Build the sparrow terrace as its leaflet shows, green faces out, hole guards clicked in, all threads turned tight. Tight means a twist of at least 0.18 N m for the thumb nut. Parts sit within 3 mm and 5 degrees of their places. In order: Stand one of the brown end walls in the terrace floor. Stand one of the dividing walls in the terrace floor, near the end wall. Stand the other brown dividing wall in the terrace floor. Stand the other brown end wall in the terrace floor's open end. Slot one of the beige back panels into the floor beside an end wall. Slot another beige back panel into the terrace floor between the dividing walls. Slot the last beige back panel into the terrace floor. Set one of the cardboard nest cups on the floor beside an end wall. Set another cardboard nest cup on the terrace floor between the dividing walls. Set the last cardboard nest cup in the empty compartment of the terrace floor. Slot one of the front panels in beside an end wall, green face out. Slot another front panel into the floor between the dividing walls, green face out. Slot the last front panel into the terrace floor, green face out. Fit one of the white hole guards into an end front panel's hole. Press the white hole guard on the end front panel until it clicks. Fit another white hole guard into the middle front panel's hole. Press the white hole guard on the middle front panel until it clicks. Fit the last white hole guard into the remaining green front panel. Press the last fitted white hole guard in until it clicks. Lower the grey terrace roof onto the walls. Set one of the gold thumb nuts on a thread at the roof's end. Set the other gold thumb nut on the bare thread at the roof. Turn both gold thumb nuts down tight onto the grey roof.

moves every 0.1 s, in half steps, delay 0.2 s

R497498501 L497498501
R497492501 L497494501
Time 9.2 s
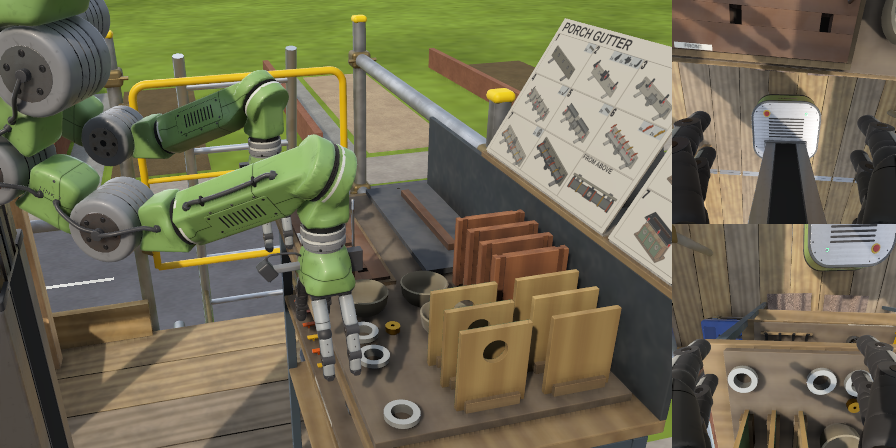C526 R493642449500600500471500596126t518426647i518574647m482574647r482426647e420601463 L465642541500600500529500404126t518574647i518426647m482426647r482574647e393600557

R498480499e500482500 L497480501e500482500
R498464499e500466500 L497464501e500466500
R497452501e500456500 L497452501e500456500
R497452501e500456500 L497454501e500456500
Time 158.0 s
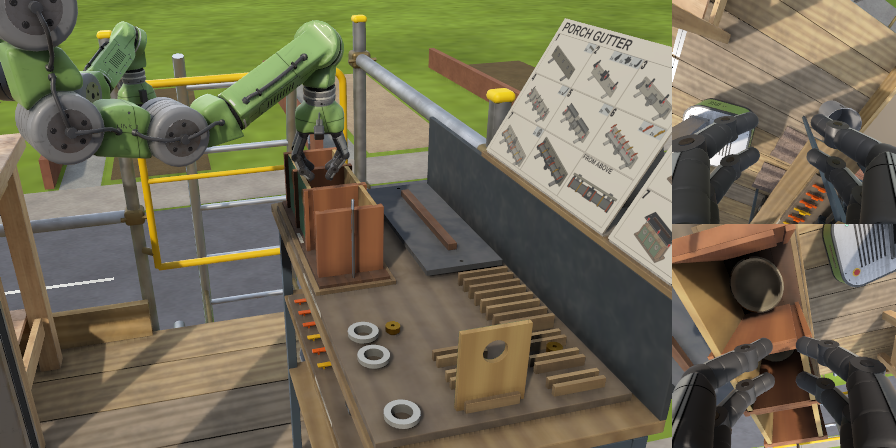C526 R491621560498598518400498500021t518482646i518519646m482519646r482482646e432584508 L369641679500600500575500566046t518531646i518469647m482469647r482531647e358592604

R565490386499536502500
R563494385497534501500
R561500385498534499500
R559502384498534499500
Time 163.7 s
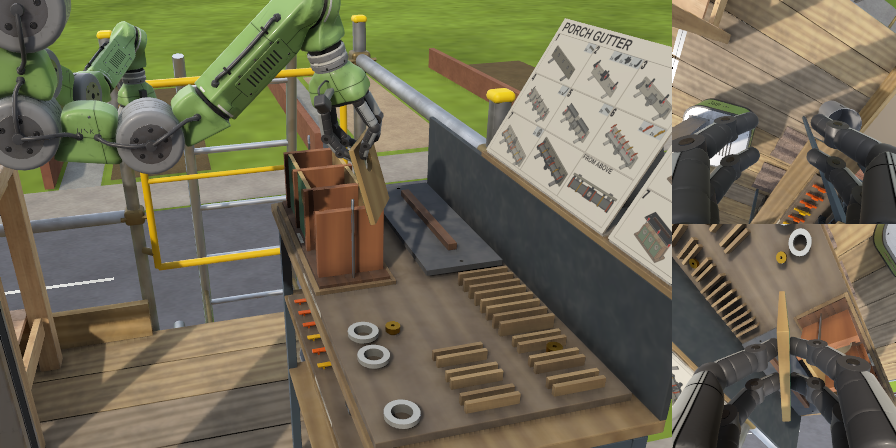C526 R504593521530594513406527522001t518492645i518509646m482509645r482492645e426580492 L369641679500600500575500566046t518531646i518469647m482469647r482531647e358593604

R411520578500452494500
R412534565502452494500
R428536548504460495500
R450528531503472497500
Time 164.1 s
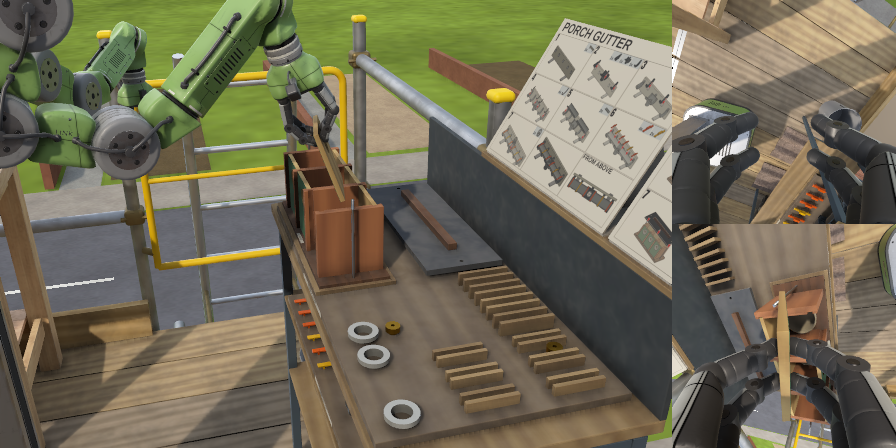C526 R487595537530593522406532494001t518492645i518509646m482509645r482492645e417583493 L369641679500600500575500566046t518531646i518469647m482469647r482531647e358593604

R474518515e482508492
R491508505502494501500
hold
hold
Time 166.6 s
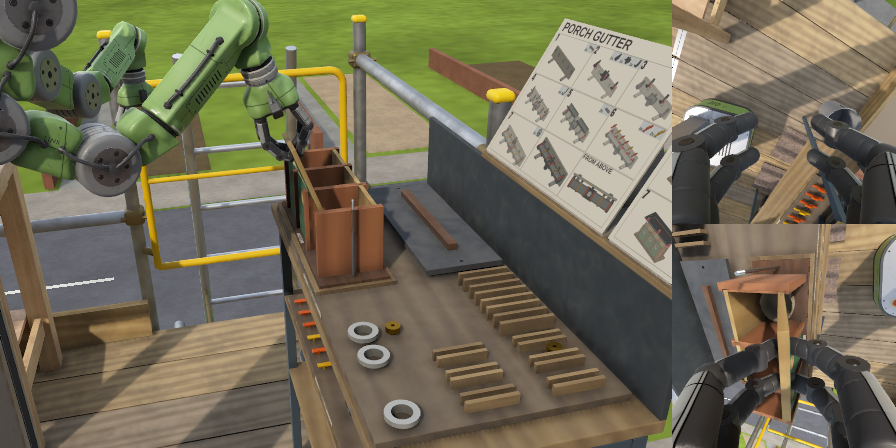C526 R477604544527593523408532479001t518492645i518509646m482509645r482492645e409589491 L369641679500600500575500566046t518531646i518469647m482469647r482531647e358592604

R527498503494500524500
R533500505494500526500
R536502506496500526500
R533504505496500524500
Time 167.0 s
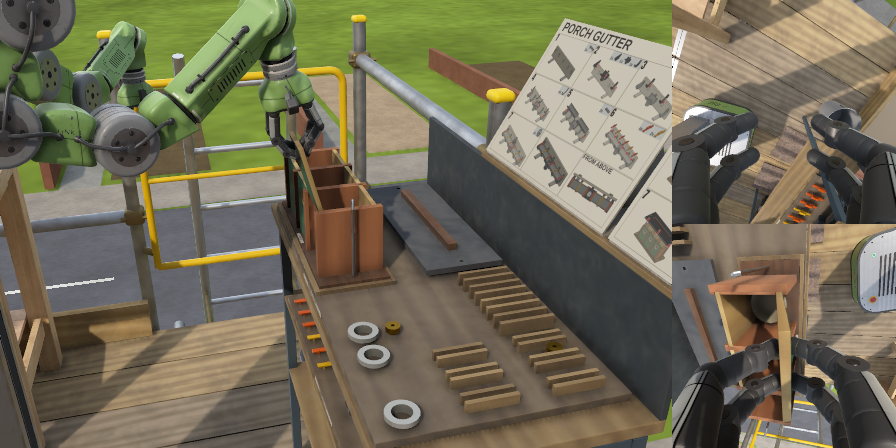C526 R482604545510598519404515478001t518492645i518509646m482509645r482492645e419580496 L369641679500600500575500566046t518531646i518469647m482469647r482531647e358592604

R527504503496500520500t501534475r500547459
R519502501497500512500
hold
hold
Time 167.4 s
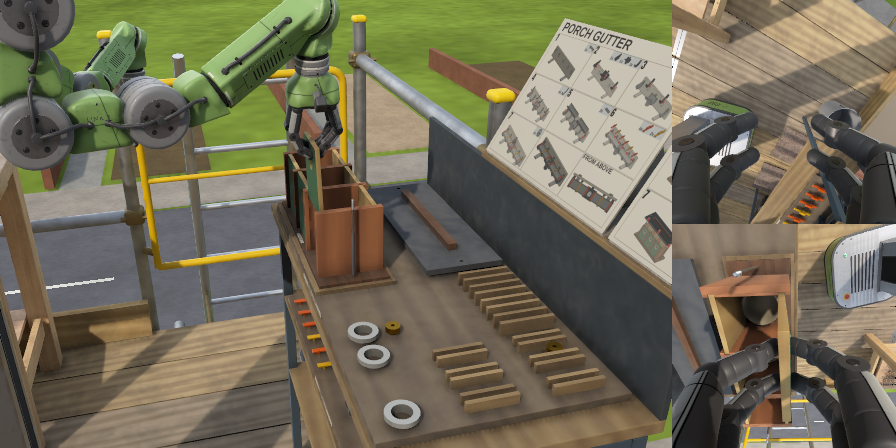C526 R488605547495599516403499477001t519492645i518509646m482509645r482492645e429572500 L369641679500600500575500566046t518531646i518469647m482469647r482531647e358592604

hold
hold
R501524498
R501550498e493526497
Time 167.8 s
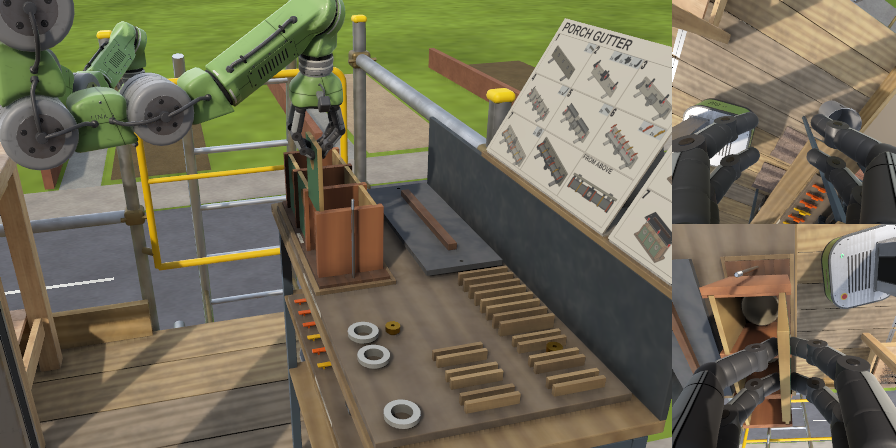C526 R488605547495599516403499477001t519492645i518509646m482509645r482492645e429572500 L369641679500600500575500566046t518531646i518469647m482469647r482531647e358592604

R499564497
R499564497
R499566497
R502564496
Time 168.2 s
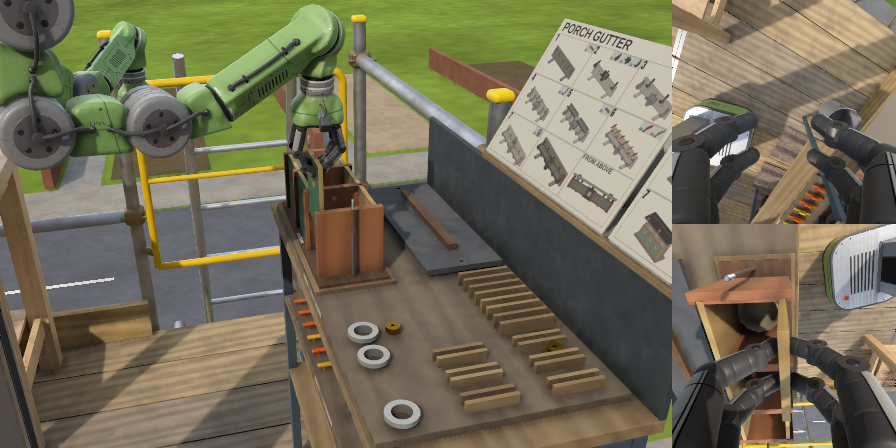C526 R488615547495599516403499477001t519492645i518509646m482509645r482492645e428577500 L369641679500600500575500566046t518531646i518469647m482469647r482531647e358592604

R500562496
R499556497
R499542497
R501526498
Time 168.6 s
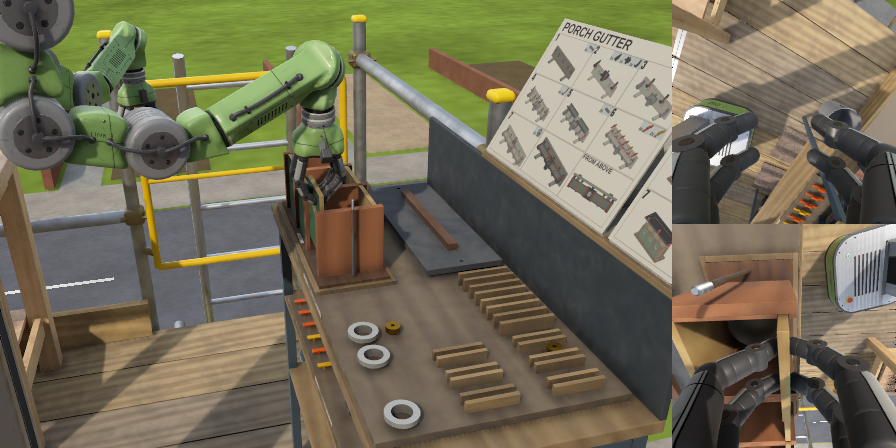C526 R488630547495599516403499477001t519492645i518509646m482509645r482492645e426587499 L369641679500600500575500566046t518531646i518469647m482469647r482531647e358592604

R501520498
R499516497
R499510497
hold
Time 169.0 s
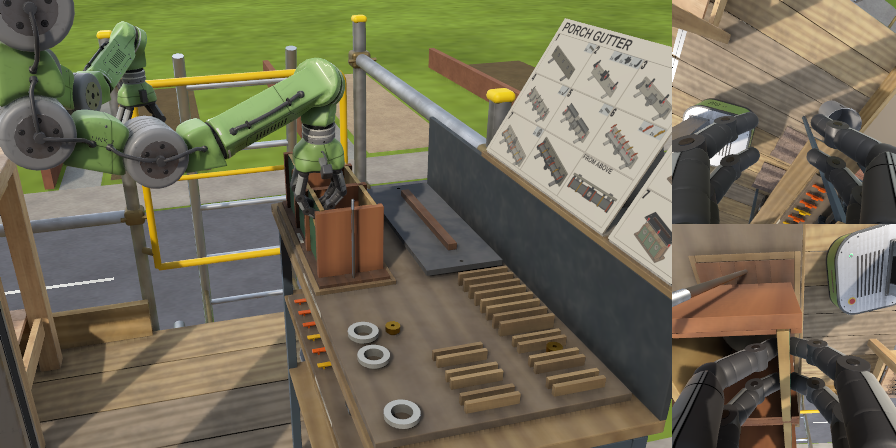C526 R488635547495599516403499477001t519492645i518509646m482509645r482492645e426589498 L369641679500600500575500566046t518531646i518469647m482469647r482531647e358592604

hold
R500500496t500519490i500470482m500471483r500528484
Rt500501500i500499500m500499500r500501500
R501498498500500500500t500499500i500501500m500501500r500499500
R501494498i500499500m500499500r500501500
R500468496i500499499m500499499r500501499
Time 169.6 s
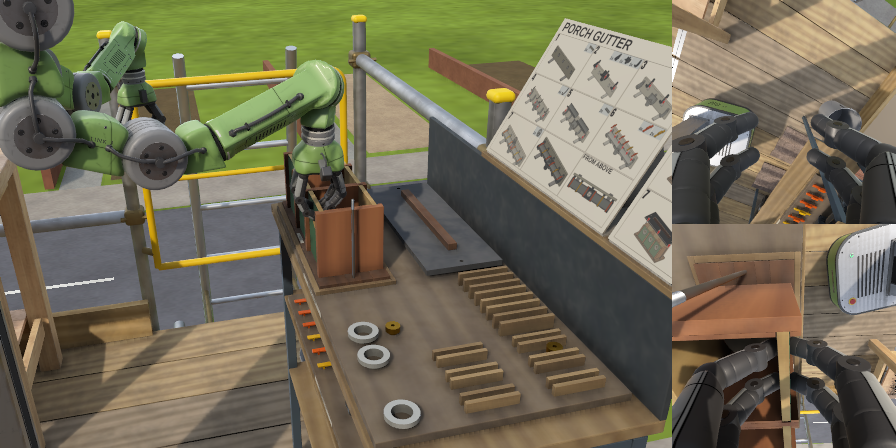C526 R488635547496599516403499477003t518490646i518509646m482510646r482491646e426589498 L369641679500600500575500566046t518531646i518469647m482469647r482531647e358592604

R499442487499500497500t500500499i500500499m500500499r500500499
R497444455498500495500t500493499i500508499m500507499r500492499
R498464421496502494500t500484500i500516499m500515500r500484499
R510494392493502495500t500476500i500520500m500520501r500479500
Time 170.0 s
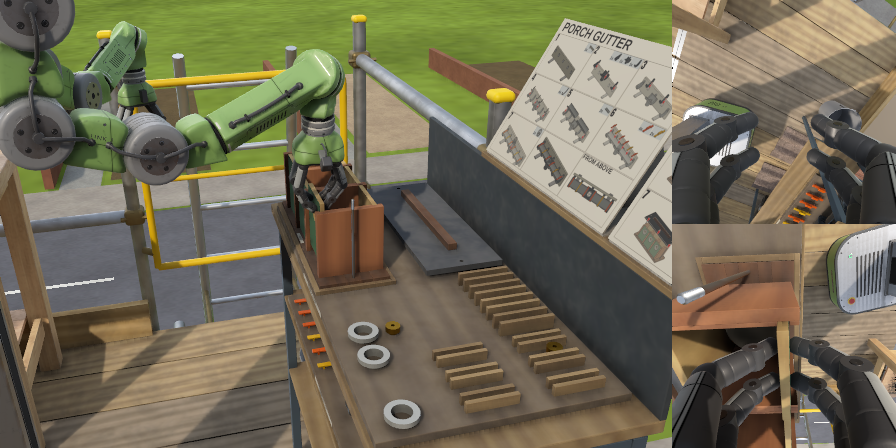C526 R488629546496599516403500477007t519489646i518512647m482512646r482489646e426587498 L369641679500600500575500566046t518531646i518469647m482469647r482531647e358592604

R523520376492500499500t500481501i500518501m500518501r500482501
R536542376491500501500t500491501
R546556383489500500500
R552564391489498500500i500502500
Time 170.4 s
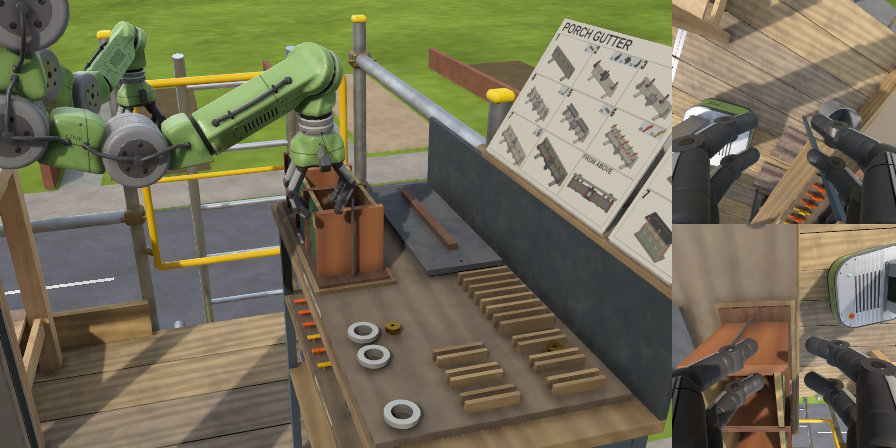C526 R490627525500599512402503478047t519467646i518530646m482529646r482470646e422586491 L369640679500600500575500566046t518531646i518469647m482469647r482531647e358592604

R553568394489498500500
R551574398489498500500
R545576408490498498500
R530574439493500497500
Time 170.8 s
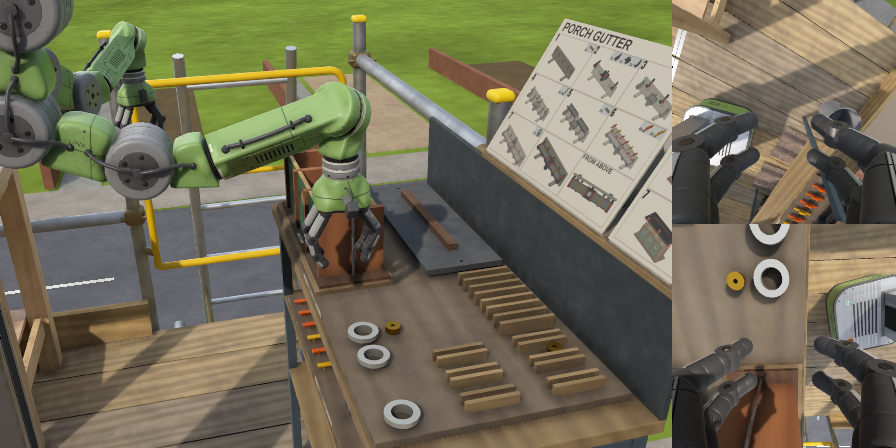C526 R502641499499600505403500477054t519465647i518535647m482535646r482465646e428589485 L369641679500600500575500566046t518531646i518469647m482469647r482531647e358592604

R515566469
R505540489
R501514498
R500502500
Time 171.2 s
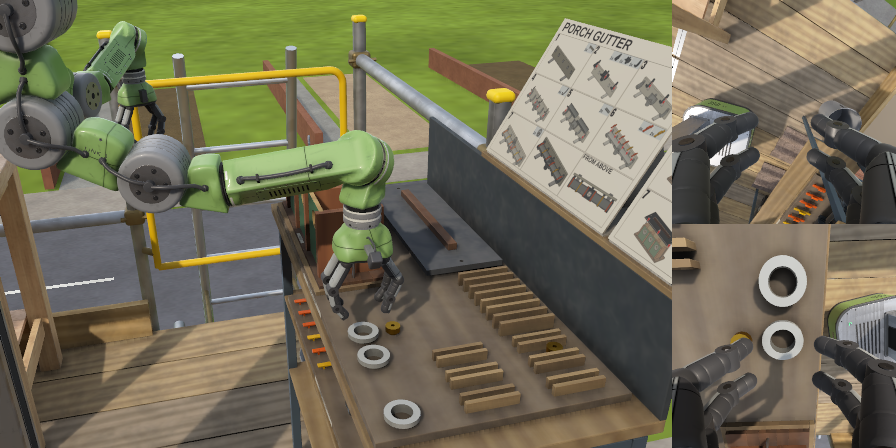C526 R507655488499600501403499477054t519465647i518535647m482535646r482465646e431592483 L369640679500600500575500566046t518531646i518469647m482469647r482531647e358592604

hold
R501502498500498500500
hold
R499510497500500500500
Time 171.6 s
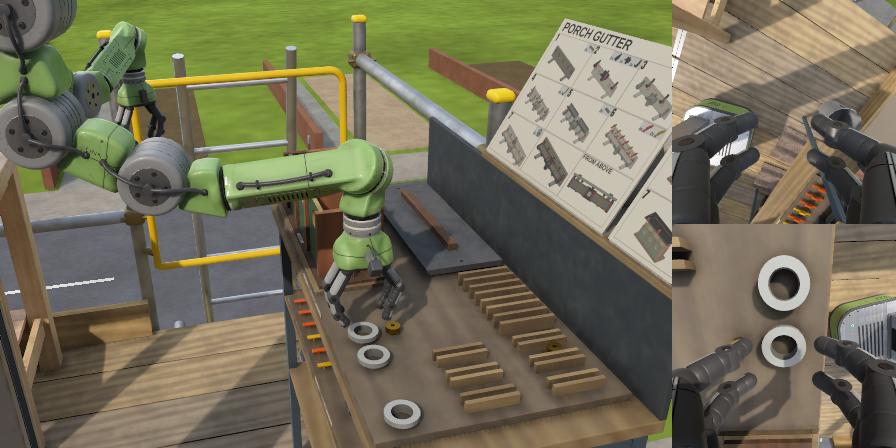C526 R508656488500600500403500477054t519465647i518535647m482535646r482465646e431593483 L369641679500600500575500566046t518531646i518469647m482469647r482531647e358592604

R499526497
R501538498
R501540498
R501530498t500505500i500495500m500495500r500505500
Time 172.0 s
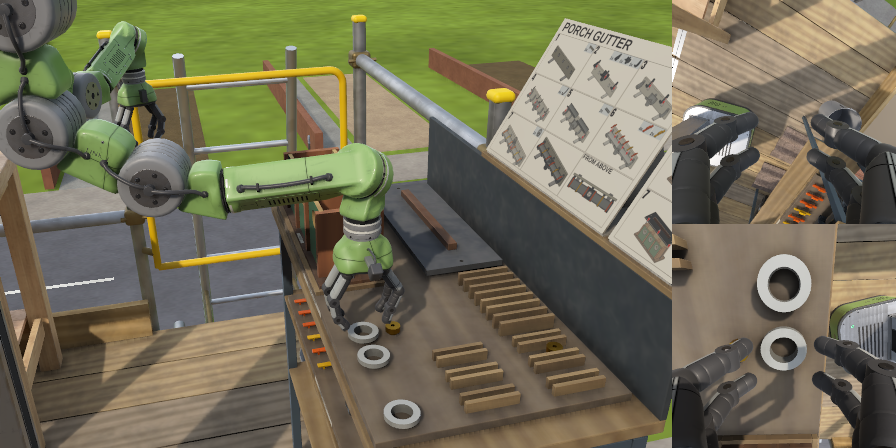C526 R508659488500600500403500476054t519465647i518535647m482535646r482465646e431594483 L369641679500600500575500566046t518531646i518469647m482469647r482531647e358592604

hold
R500502496t500505500i500495500r500505500
Rt500505500i500495500m500495500r500505500
R499500497t500505500i500495500m500495500r500505500
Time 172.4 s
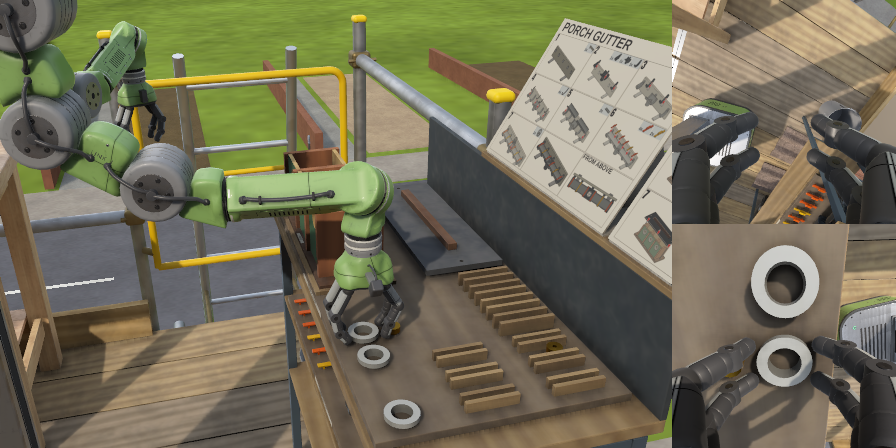C526 R508665488500600500403500476048t519468647i518532647m482532646r482468647e431596483 L369641679500600500575500566046t518531646i518469647m482469647r482531647e358592604

Rt500505500i500495500r500505500
Rt500505500i500495500m500496500r500505500
Rt500505500i500498500m500496500r500501500
Rt500501500i500500499m500495500
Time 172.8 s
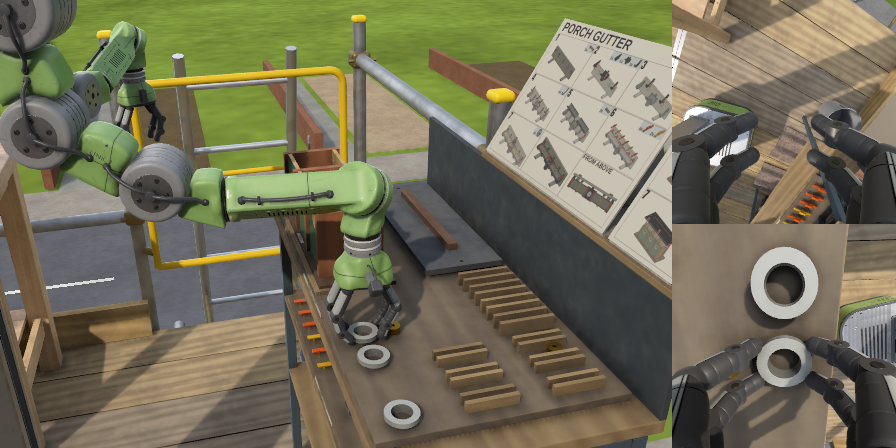C526 R508665488500600500403500476036t519475647i518527647m482526646r482474647e431596483 L369641679500600500575500566046t518531646i518469647m482469647r482531647e358592604

Rt500505498i500492498m500493498r500508498
Rt500510496i500484495m500486495r500516495
Rt500515495i500478493m500481493r500522493
R501484498498500499500r500520493
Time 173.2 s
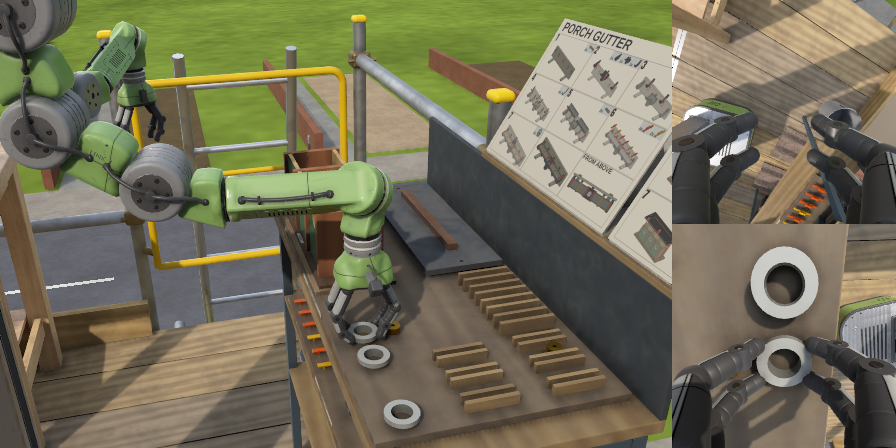C526 R508665488500600500403500476033t519477647i518525646m482524646r482475646e431596483 L369641679500600500575500566046t518531646i518469647m482469647r482531647e358592604

R500452500496498498500i500481494
R486438512484492491500 L517496490500502500500
R465450533465482481500 L547494476496506500500
R435470557451472471500 L577492460493508501500
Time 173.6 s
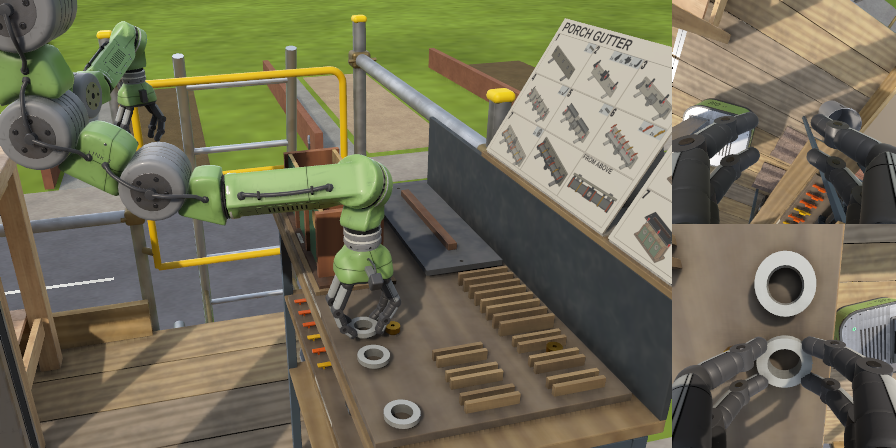C526 R508661488501600499403500476029t519478646i518524646m482523646r482477646e431595483 L369641679500600500575500566046t518531646i518469647m482469647r482531647e358592604

R408484575450466464500 L601488449493512501500
R393492586456462460500 L613486441494514500500
R390496588463460459500 L615484433494514500500
R401498593470458457500 L612482428496514498500
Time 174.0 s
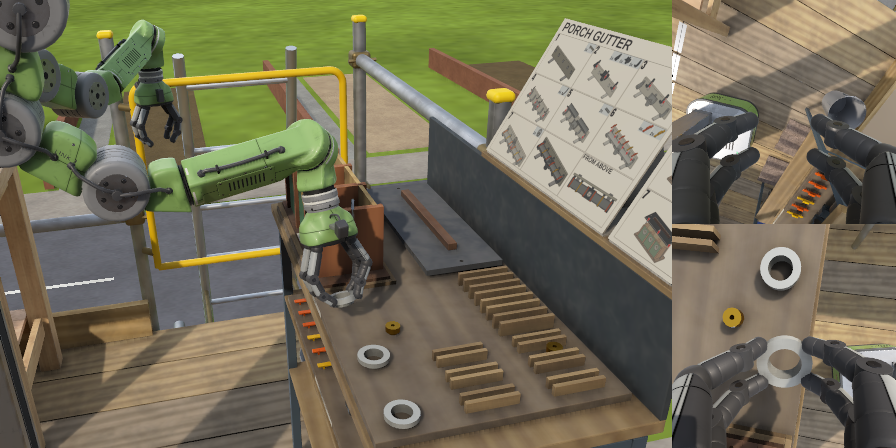C526 R496652499523593471410509457029t519478646i518524646m482523646r482477646e410598487 L384639672499600496579503561046t518531646i518469647m482469647r482531647e362592602

R418500604475456457500 L610480427498514499500
R436498618479456457500 L609482424499514497500
R452498627481456457500 L608480423500514496500
R461498631480456459500 L605478420502514496500
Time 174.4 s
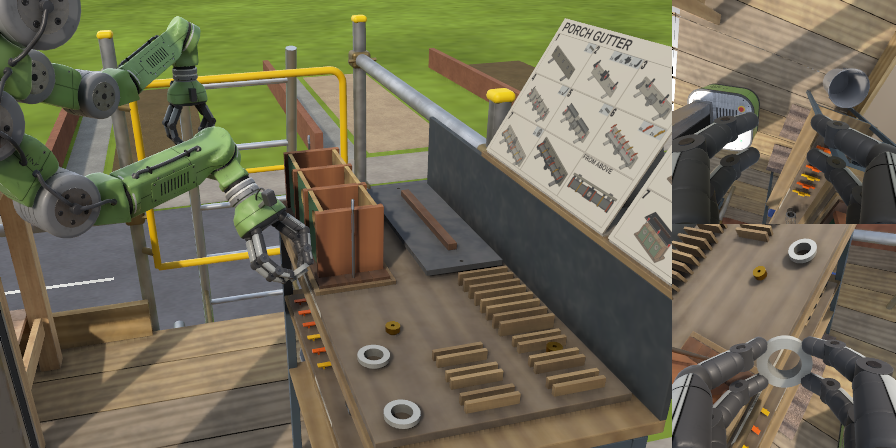C526 R476651519560571464432521429029t519478646i518524646m482523646r482477646e394601479 L408636658498600494585505552046t518531646i518469647m482469647r482531647e370590598

R466496633482458460500 L601476418502514496500
R471494633484458461500 L598476415502514496500e534482480
R472494631482456460500 L599474413502514496500e538476481
R473492632482456460500e499508539 L598474411502514496500e543478481
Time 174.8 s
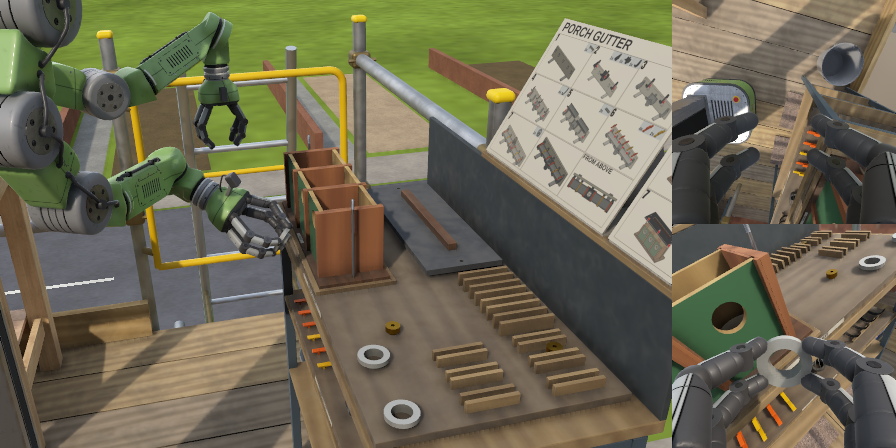C526 R468649547587544478464525410029t519478646i518524646m482523646r482477646e397604487 L430631641499600496590503543046t518531646i518469647m482469647r482531647e377589593

R478490632482456460500e498496584 L596474410502514496500
R484490632481458462500e498488592 L594478409503514497500e528488490
R493488631480458464500 L592486413503514497500
R504492614483460469500 L580496421502512501500
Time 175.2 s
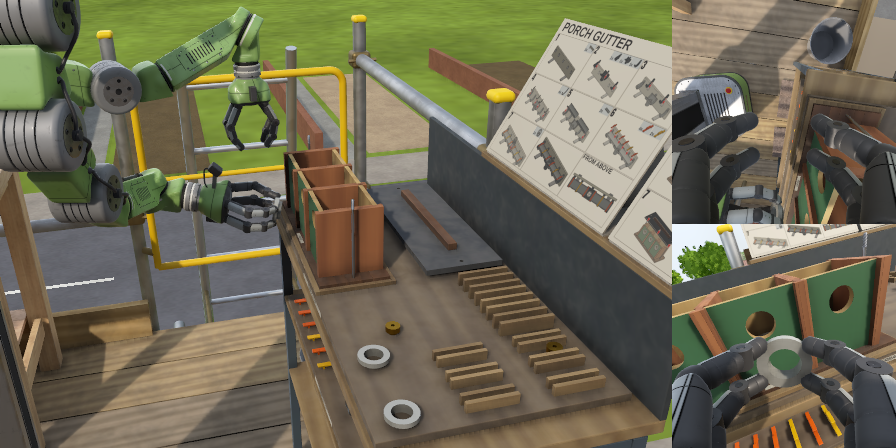C526 R463646575599515503500518402029t519478646i518524646m482523646r482477646e397606503 L451626623500600498594501534046t518531646i518469647m482469647r482531647e386584588

R514492586486468477500 L563496437502510501500
R512496550491478485500 L538500460
R504496521 L515498480501502498500
R498500504 L500498494
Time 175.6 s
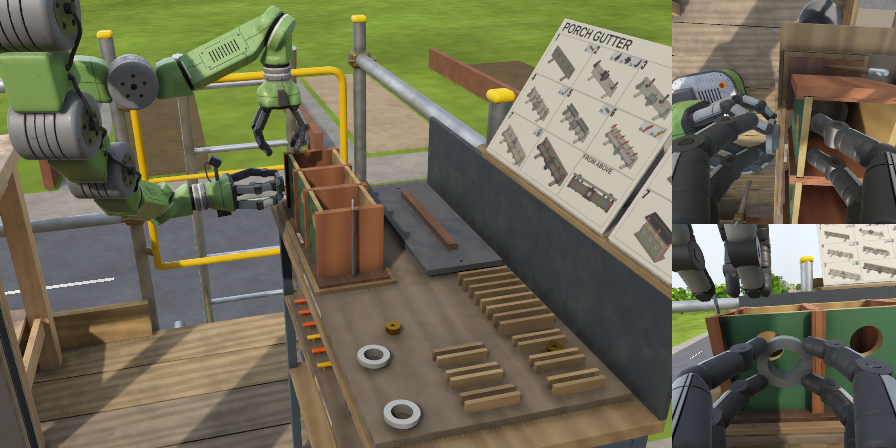C526 R463643600596494527528502404029t519478646i518524646m482523646r482477646e399603519 L468624607500600500597501525046t518531646i518469647m482469647r482531647e398581584

hold
hold
hold
hold
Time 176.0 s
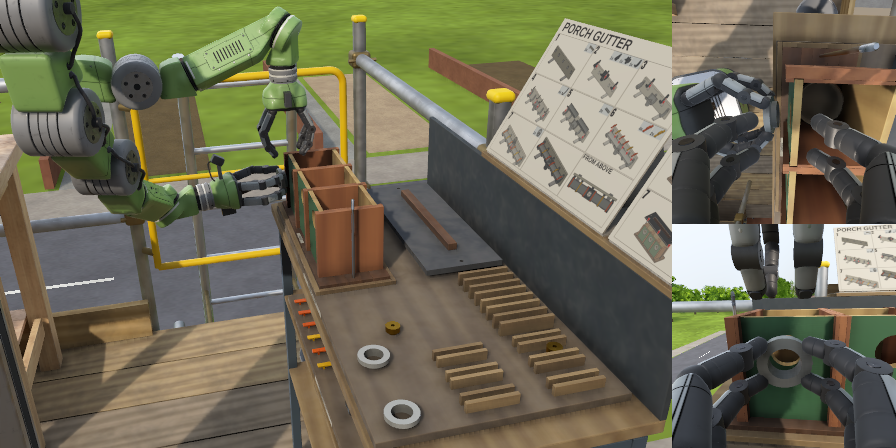C526 R464643603594491532532500405029t519478646i518524646m482523646r482477646e399603520 L470624605500600500597500524046t518531646i518469647m482469647r482531647e399581583

L501500498
L501500498
hold
hold
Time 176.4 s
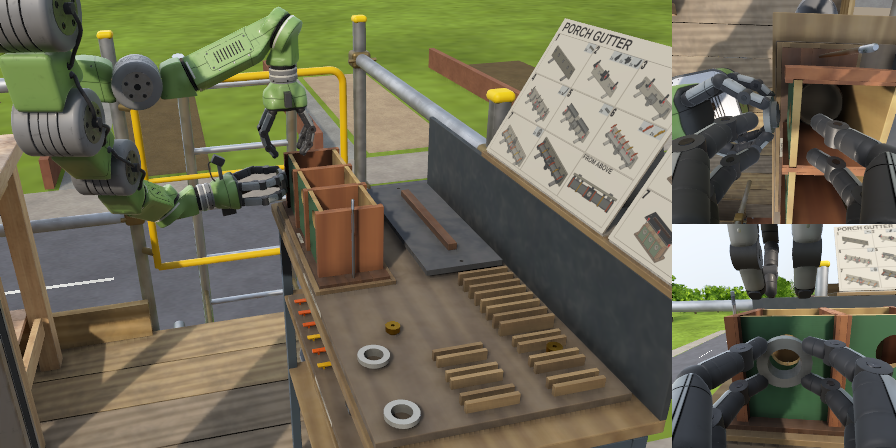C526 R464643603594492532532500405029t519478646i518524646m482523646r482477646e399603520 L471625605500600500597500524046t518531646i518469647m482469647r482531647e399581583

R507496499502496496500
R513496499501494492500i501481494m501482494r501518494
R513498499
R513498501
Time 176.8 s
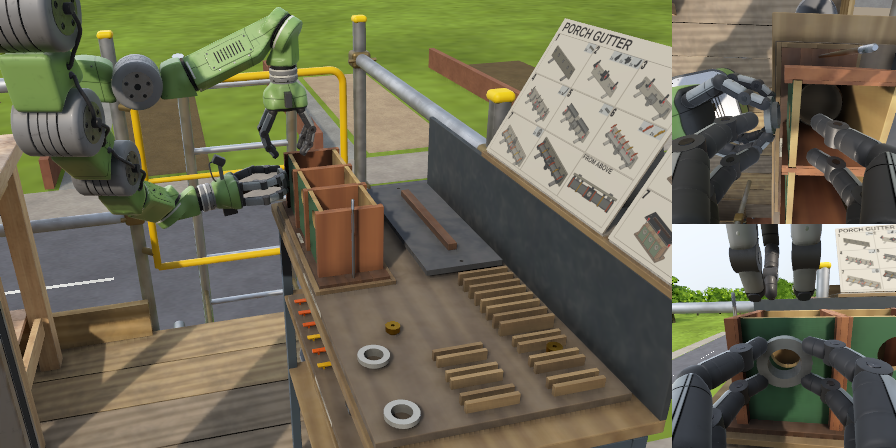C526 R465643603594490534534500406029t519478646i518524646m482523646r482477646e400603520 L471625605500600500597500524046t518531646i518469647m482469647r482531647e399581583

R510498502
R509500499
R507504494i501481494m501482494r501518494
R504504491500504504500t499512496i501481494m501482494r501518494 L499502497
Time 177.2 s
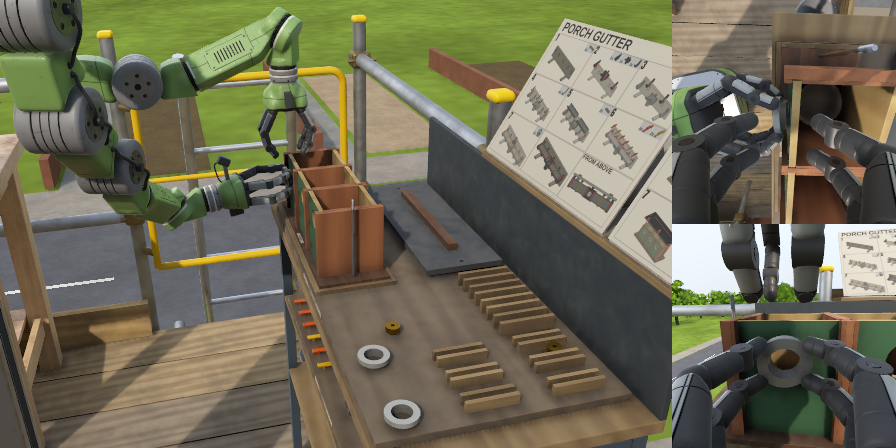C526 R467643604593488534535499406029t519478646i518524646m482523646r482477646e401603521 L471625605500600500597500524046t518531646i518469647m482469647r482531647e399581584

R502500494498512510500i501481494m501482494r501518494 L499520497
R503496499496518516500i501481494m501482494r501518494 L500538496
R504496502496516516500i501481494m501482494r501518494 L500548496
R502498501497510512500i501481494m501482494r501518494 L500548496
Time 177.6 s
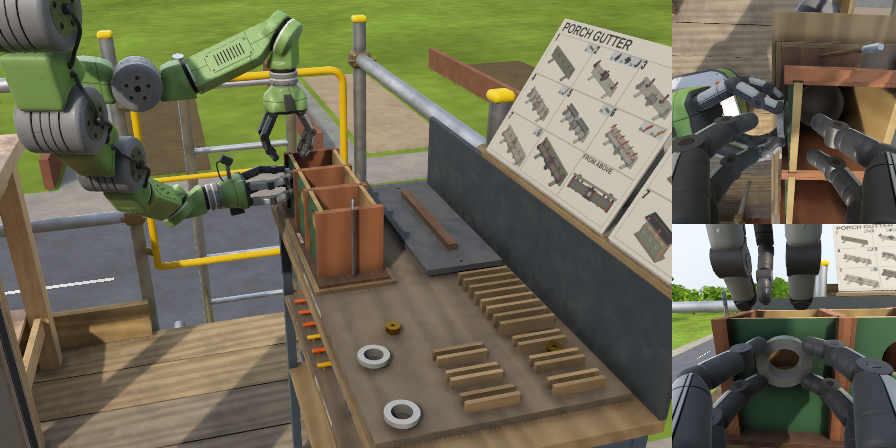C526 R468643603595493529530500404029t519478646i518523646m482523646r482477646e401602522 L471628605500600500597500524046t518531646i518469647m482469647r482531647e399582583

R502496501500506506500i501481494m501482494r501518494 L500548496
R500496500i502481494m502482494r502518494 L500542496
R500498500t499513495i502481494m502482494r502518494 L499526497
Ri502481494m502482494r502518494
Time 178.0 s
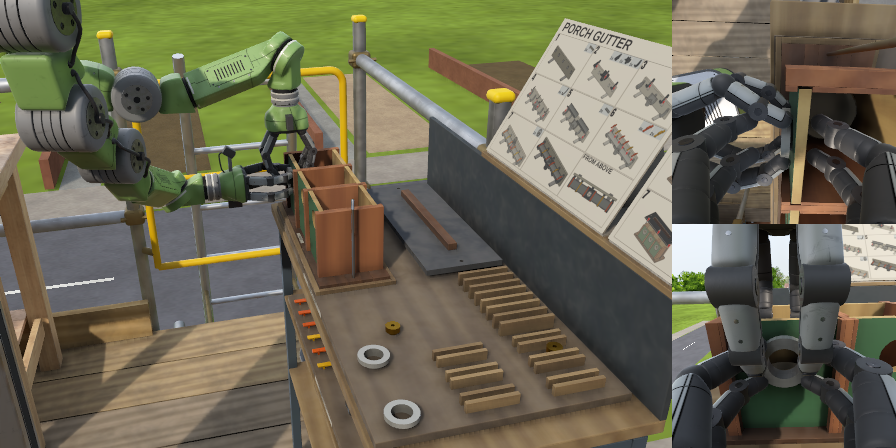C526 R469643604597500523523500403029t519478646i518523646m482523646r482477646e401600526 L471638604500600500597500524047t518531646i518469647m482469647r482531647e398587583

Ri502481494m502482494r502518494
Ri502481494m502482494r502518494
Ri502481494m502482494r502518494
Ri502481494m502482494r502518494
Ri502481494m502482494r502518494 L499498497500502500500
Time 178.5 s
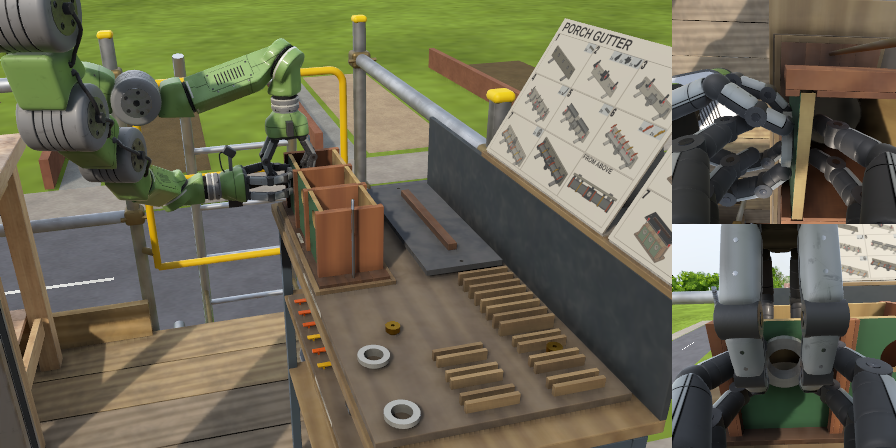C526 R469643604597500523523500403029t519478646i518524646m482523646r482477646e401599526 L471640605500600500597500524047t518531646i518469647m482469647r482531647e397589583

Ri502481494m502482494r502518494 L497498497
Ri502481494m502482494r502518494
Ri502481494m502482494r502518494
Ri502481494m502482494r502518494
Ri502481494m502482494r502518494
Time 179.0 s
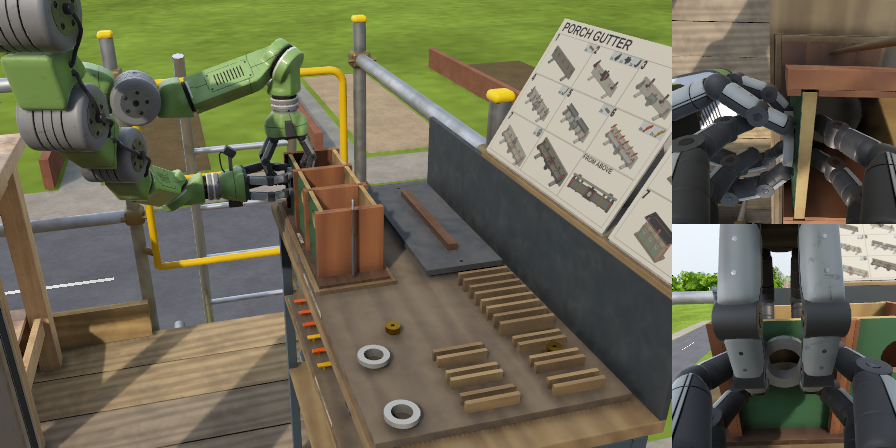C526 R469643604597500523523500403029t519478646i518524646m482523646r482477646e401599526 L470640604500600500597500523047t518531646i518469647m482469647r482531647e397589583

Rt499506498i501490497m501491497r501509497 L502498496t500496501i500505500m500505500r500494500
Rt500501500i500499500m500499500r500501500
Rt500499500i500501500m500501500r500499500 L503498499t500495500i500505500m500505500
Lt500494500i500505500m500505500r500494500
Rt500501500i500499500m500499500r500501500 L503498499t500494500i500505500m500505500r500494500
Lt500494500i500505500m500505500r500494500
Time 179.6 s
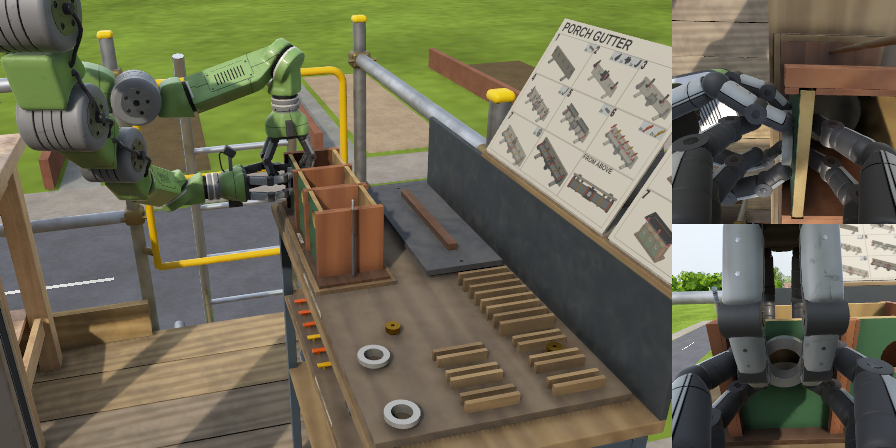C526 R469643604597500523523500403033t519477646i518526647m482525646r482475646e401599526 L471640605500600500597500523037t518527647i518474647m482474647r482525647e398589583

Ri500498500m500498500 L503498497t500494500i500505500m500505500r500494500
Rt500502499r500502499 Lt500494500i500505500m500505500r500499500
Rt500495499i500504499m500504499r500496499 L503498497t500500499i500505500m500505500
Rt499487500i500510500m500511500r500489500 Li500506500m500505500
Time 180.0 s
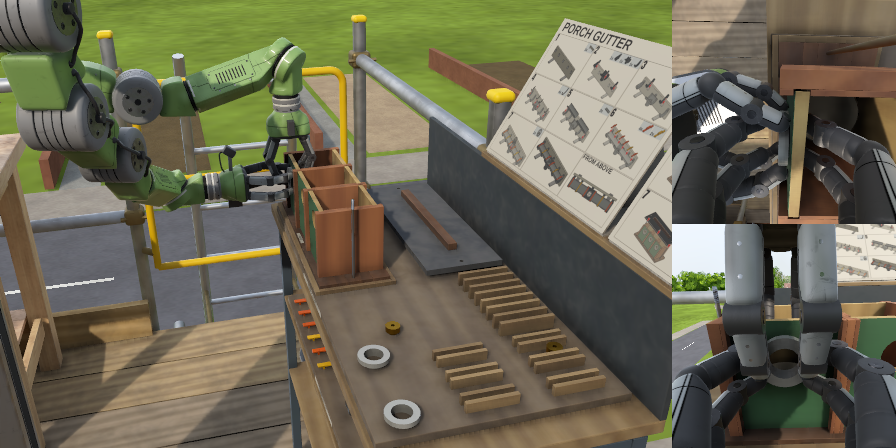C526 R469643604597500523523500403033t519477647i518526647m482525646r482475646e401599526 L472640605500600500597500523025t518520647i518479647m482479647r482519647e399588583

Rt499485500i500512500m500513500r500487501 L503500499i500506500m500505500
Rt499492500i500507500m500508500r500492500 Li500506500m500505500
Rt500499500i500502500m500502500r500498500 L501502498i500506500m500506500
L501502498t500492498i500513495m500513495r500486495
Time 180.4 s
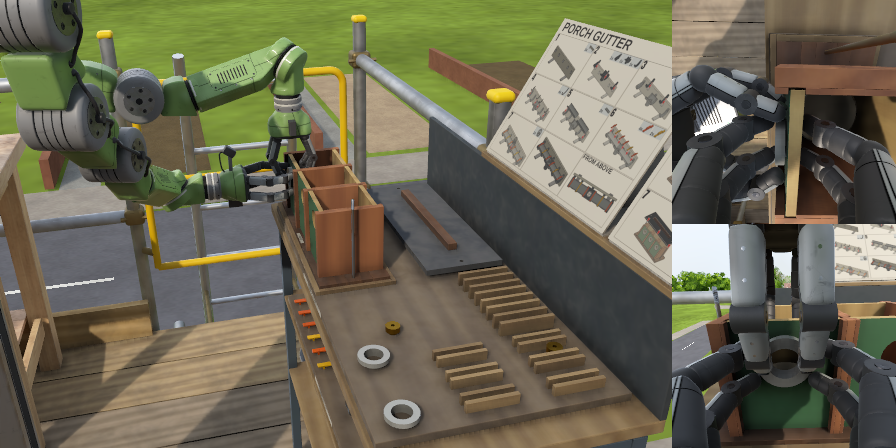C526 R469643604597500523523500403051t518466646i518533647m482533646r482467646e401599526 L472640605500600500597500523020t518520646i518484647m482484647r482520647e399588583

Lt500475489i500535478m500535479r500463480
Lt500463477i500549458m500549458r500449461
Lt500462474i500550453m500550453r500447455
hold
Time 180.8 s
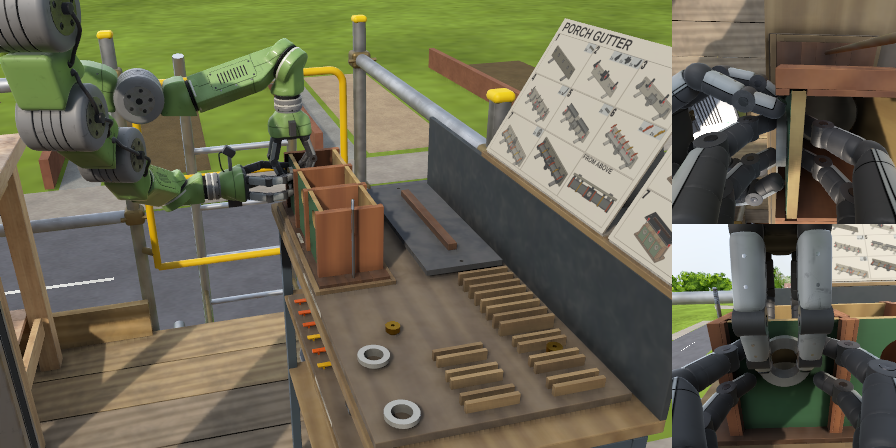C526 R469643604597500523523500403055t518465646i518536646m482536646r482465646e401599526 L472640605500600500597500523011t518516645i518489646m482489646r482516646e399588583

Lt500464475r500449456
Lt500480490i500531482m500531482r500469483
Lt501500500i500501500m500501500r500500501
Lt500501500i500499500m500499500r500501500
Lt500502500i500499500m500499500r500501500
Li500500499m500500499r500501499
